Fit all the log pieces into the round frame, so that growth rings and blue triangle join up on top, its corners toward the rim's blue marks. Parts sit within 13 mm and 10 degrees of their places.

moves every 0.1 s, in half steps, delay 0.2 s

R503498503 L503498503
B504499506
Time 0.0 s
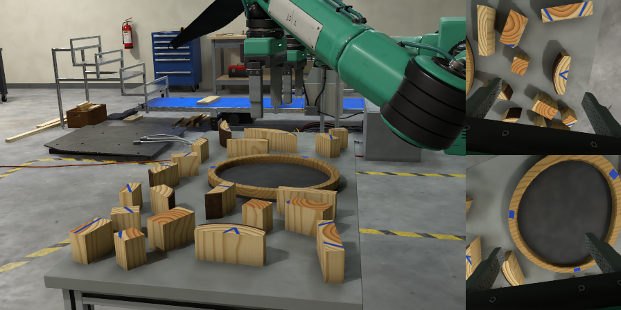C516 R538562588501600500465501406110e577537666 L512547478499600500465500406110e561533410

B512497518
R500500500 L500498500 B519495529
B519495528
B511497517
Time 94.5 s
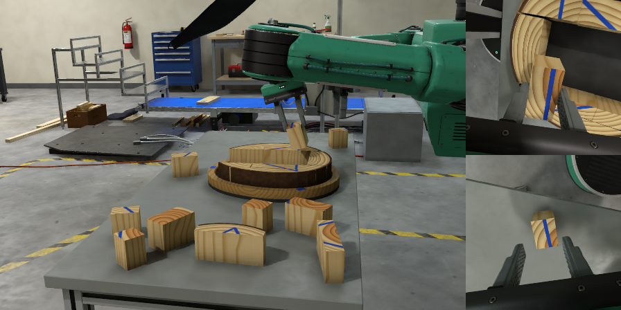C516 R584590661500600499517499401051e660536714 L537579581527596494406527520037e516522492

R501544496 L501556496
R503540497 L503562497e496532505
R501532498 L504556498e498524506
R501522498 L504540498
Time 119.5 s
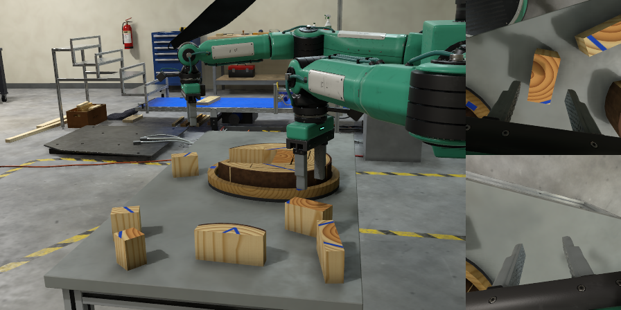C516 R463589647500600500479500598051e557530651 L535589494500600501439501421061e567532407

hold
L502498504
hold
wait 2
L502512501499500502500
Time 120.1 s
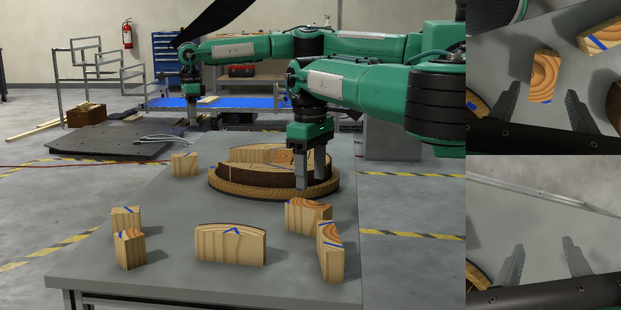C516 R463589647500600500479500598051e557530651 L535589495501600501439501421061e566532407

L500528503
L499540504499500502500
L499544504
L499540504
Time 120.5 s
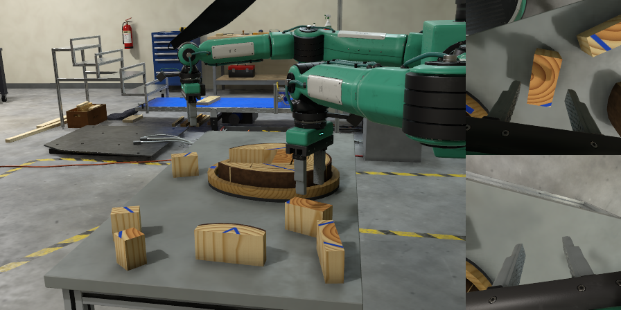C516 R463589647500600500479500598051e557530651 L534593495500600500439500421061e566533407

L500534503
L502524501
L503516500
hold
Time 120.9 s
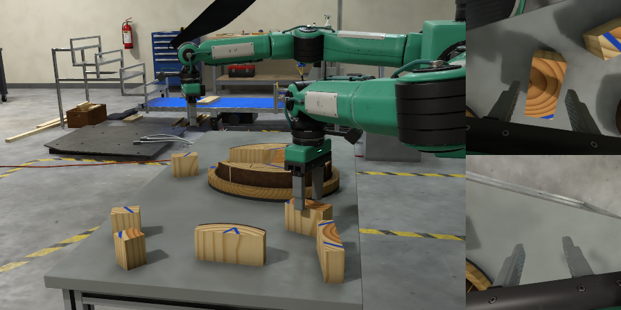C516 R463589647500600500479500598051e557530651 L534601496500600500439500421061e564534408

hold
hold
L502498501500500500460
L502498501500500500460
L502498501500500500460
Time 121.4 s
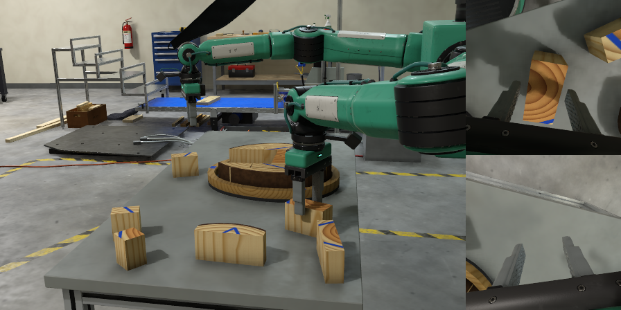C516 R463589647500600500479500598051e557530652 L534603495500600500439500421061e564535408

L503498503499500502490
L503488503499500502490
L502470501500500500490
L502442504501506498500e501484498
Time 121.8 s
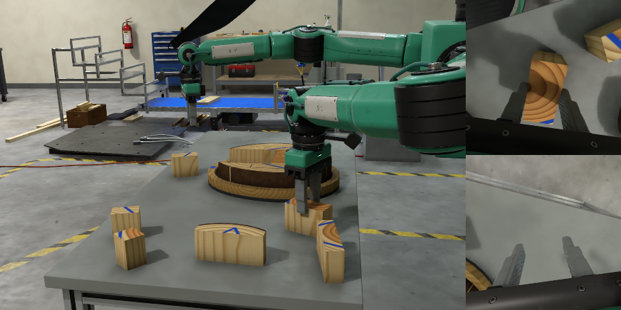C516 R463589647500600500479500598051e557530651 L534603495499600500439499421041e564535408

L501414508503514497500e496476505
L495404535505524497500e471464523
L485418568505534494500
L477442597505540494500
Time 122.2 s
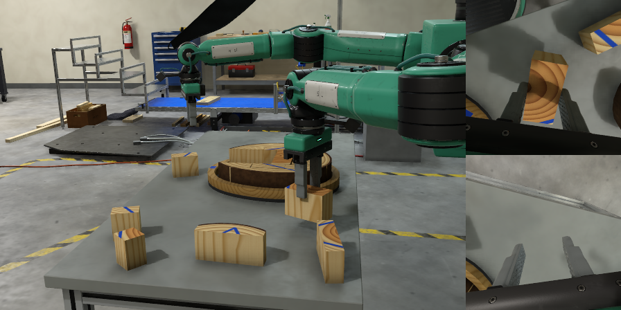C516 R463589647500600500479500598051e557529652 L534592496500600501435501424041e564532408

L473470615506540492500
L474490621506538492500
L472496622506540492500e403478609
L472498622506540492500e413482612
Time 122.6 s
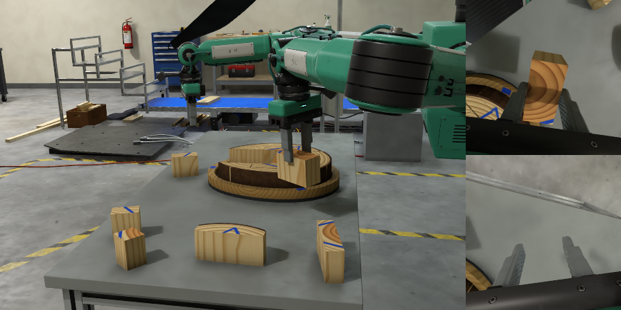C516 R463589647500600500479500598051e557530651 L529580514506600503418507443041e548523422

L472498622505540491500e421490619
L472500622505540491500e430498623
L471500621505540491500e439504628
L472498619504540493500e447510630
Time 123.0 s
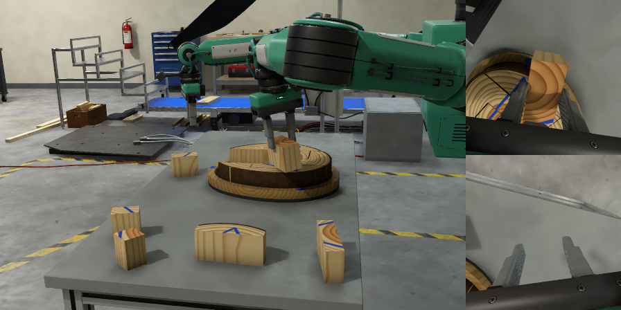C516 R463589647500600500479500598051e557529652 L524579539514599504406514469041e530519445

L472498616502538491500e457512631
L473500612502536491500e467512631
L475500603501534493500e477516626
L479498586501530496500e486512608
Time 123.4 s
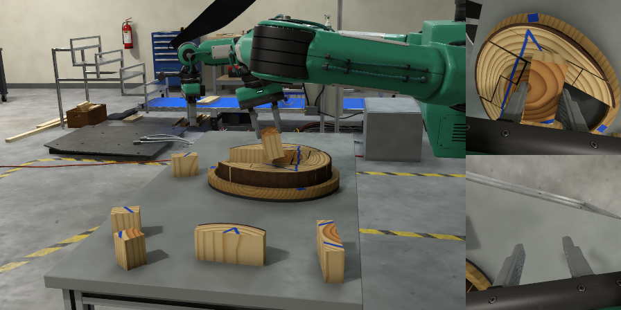C516 R463589647500600500479500598051e557529652 L518579564522598500402522498041e519520472

L484500564501522496500e493514585
L490500538500514497500e498508553
L497500516
hold
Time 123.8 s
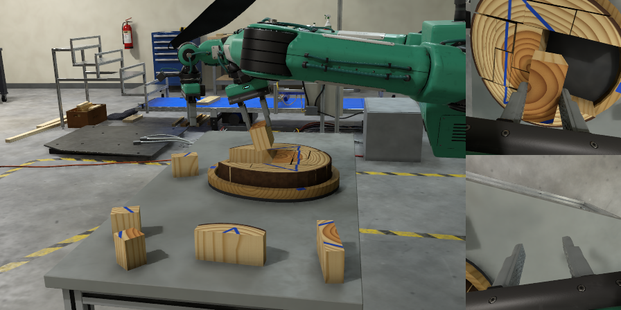C516 R463589647500600500479500598051e557529652 L513579583526596495405527518041e516522494

hold
L500498497
L500504497
L498516496
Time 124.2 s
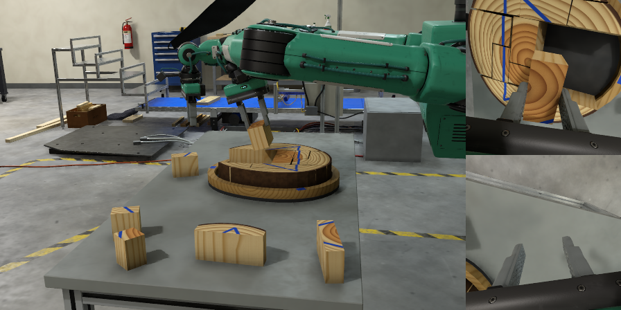C516 R463589647500600500479500598051e557529652 L513579585527596494406527521041e516522497

L499532494501498498500
L501552496
L503562497
L503562500e497530510
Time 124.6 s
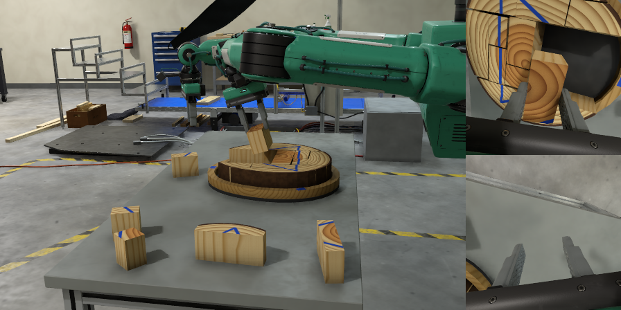C516 R463589647500600500479500598051e557529652 L512583585527596494406528521041e516524496

L504548501
L510532500
L516520500
L516512500
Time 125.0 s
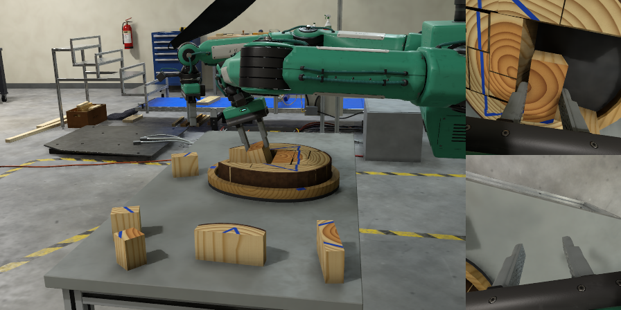C516 R463589647500600500479500598051e557529652 L512595584527596495406528520041e515530497

L513508500
L507508501
hold
hold
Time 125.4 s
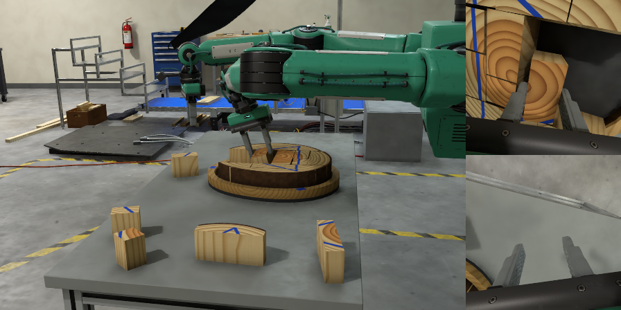C516 R463589647500600500479500598051e557529652 L515599585527596495406528520041e515532496

L501502498
hold
hold
L501498498500500500500
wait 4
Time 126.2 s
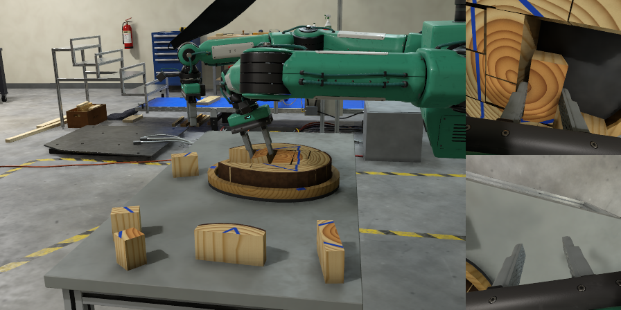C516 R463590647500600500479500598051e557530652 L515599585527596494406528520041e515532497

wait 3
L503498500500500500514
L503498500500500500513
hold
hold
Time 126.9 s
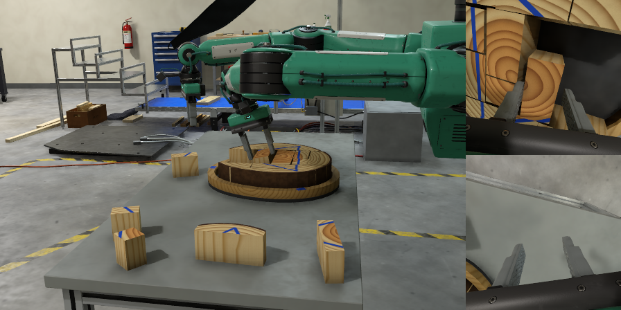C516 R463589647500600500479500598051e557529652 L515599585527596494406528520056e515532497

L501494498
L501478498502500501500
L498460493502496501500
L484446469500478503500
L468446438501460506500
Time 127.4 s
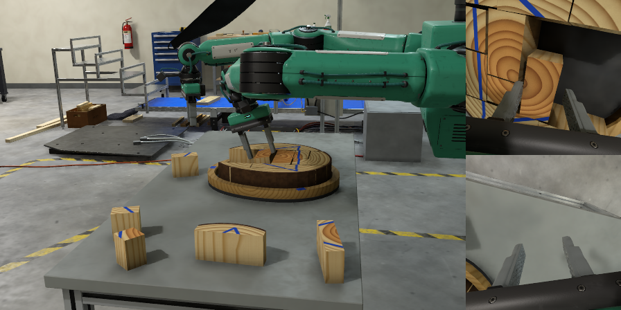C516 R463589647500600500479500598051e557529652 L515598585527596494406528520054e515532496

L451464408499444507500e513474396
L439484391499436507500e519486386
L435496384498432506500e524494388
L436500383496430507500e529498395
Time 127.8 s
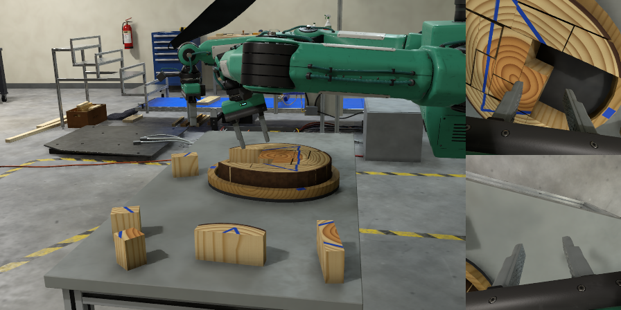C516 R463589647500600500479500598051e557529652 L509588574524597501403524496054e516526482

L437500384496432507500e534498401
L436498383495432506500e535498413
L436498383493432505500e535496425
L436500386492432506500
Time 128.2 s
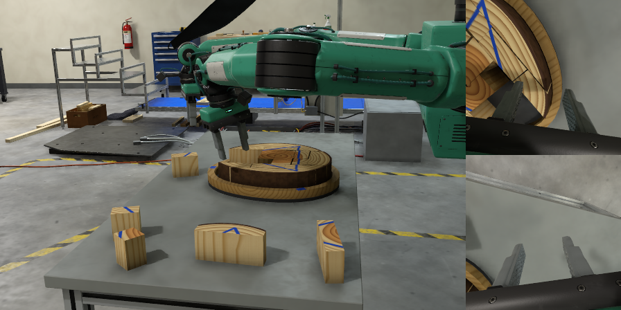C516 R463589647500600500479500598051e557529652 L494588549516598511416519449054e522525458

L436498383492432506500
L436498383492434504500
L437498381492432504500e529498459
L437498381490432502500e523496469
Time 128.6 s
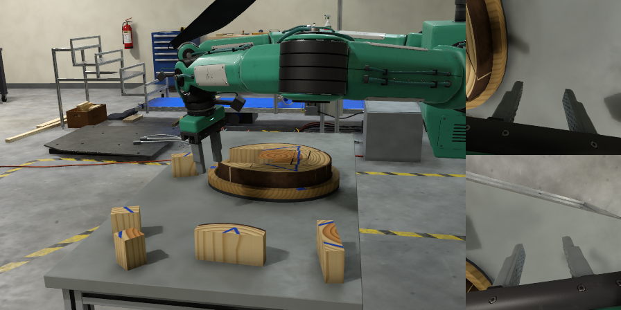C516 R463589647500600500479500598051e557529652 L480588525506599512450514414054e530525442

L439496382492432501500e515502479
L439498382492432501500e509504486
L437498381490432500500e505504494
L440498384490434500500e497500503
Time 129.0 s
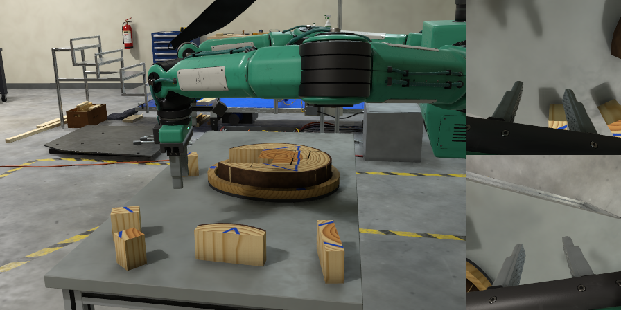C516 R463589647500600500479500598051e557529652 L466588500501600508497508400054e536525434

L447498392491440498500e492502509
L452496404493446499500e489502514
L463496428496458499500
L475496451496470499500
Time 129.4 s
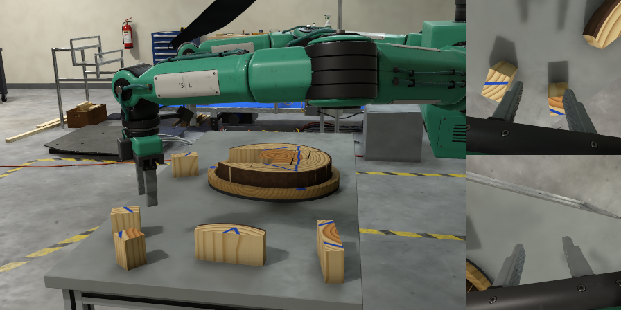C516 R463589647500600500479500598051e557529652 L453588475499600502543502410054e537525432

L488498477
L498496493497496500500
hold
L503496503
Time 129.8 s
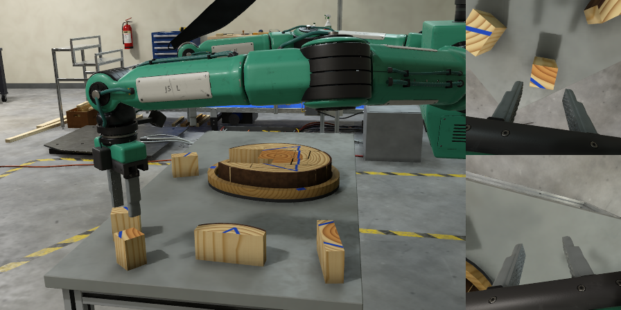C516 R463589647500600500479500598051e557529652 L447588464500600500563500422054e536525434

hold
L503498503500500500507
L503508503502500501500
L503522505
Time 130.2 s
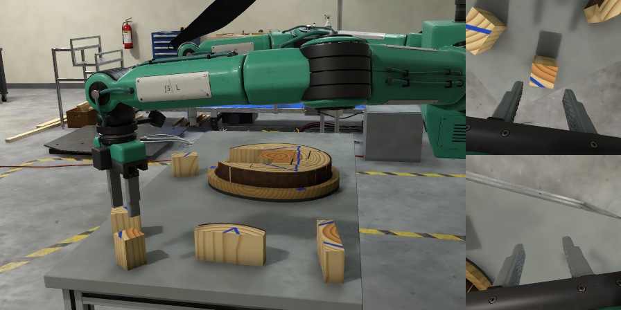C516 R463589647500600500479500598051e557529652 L447588464500600499563499422054e536525434

L505536504
L505546504
L503544503
L503536503
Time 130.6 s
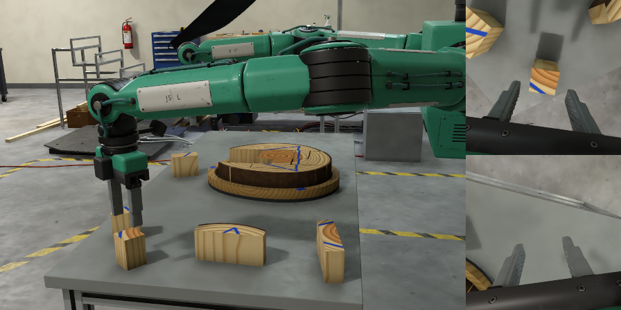C516 R463589647500600500479500598051e557529652 L447594464500600500563500422061e536527434

L503524503e491506511
L504518501
L503508503
hold
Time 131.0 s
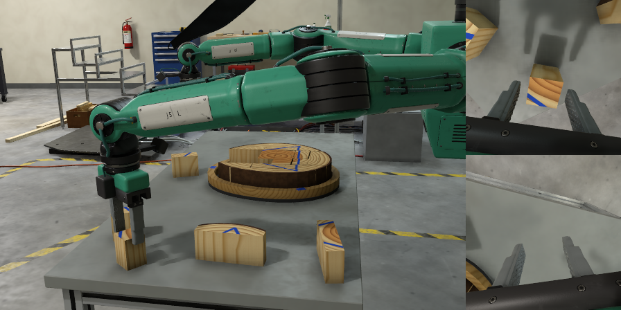C516 R463589647500600500479500598051e557530652 L447602464500600500563500422061e535530434

L503498500
hold
hold
hold
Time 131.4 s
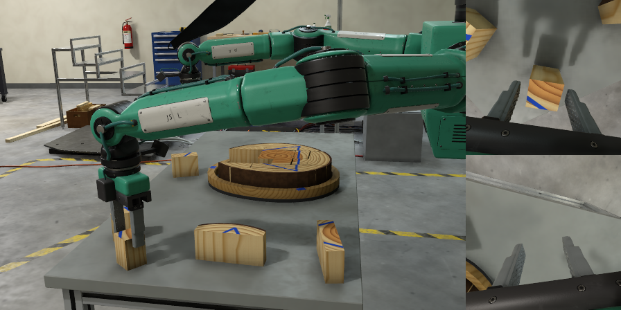C516 R463589647500600500479500598051e557530652 L447603464500600500563500422061e535530435

L503496503500500500460
L503496503500500500460
L502496501500500500460
L502498501500500500490
L502492501500500500490
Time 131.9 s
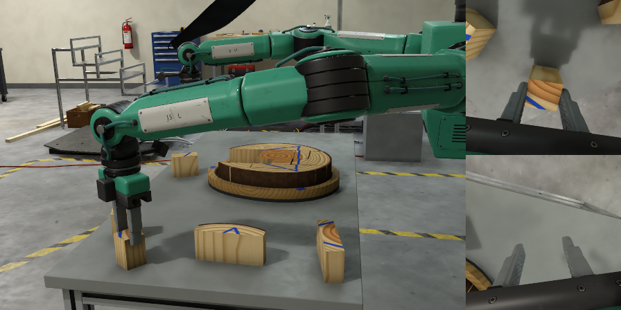C516 R463589647500600500479500598051e557530652 L447603464500600500563500422041e535530435

L504476501499500502490
L503452503
L506422508498496499500
L515402520498490496500
